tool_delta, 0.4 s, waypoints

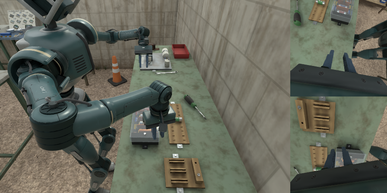R 40 512 421, 0 100 -1, -96 -1 -29, 22. L -19 469 940, -1 82 -57, -100 1 3, 30. Camera 623, -1 61 80, 100 2 0

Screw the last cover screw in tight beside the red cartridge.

R565457500500500408500 L500500500499501500501
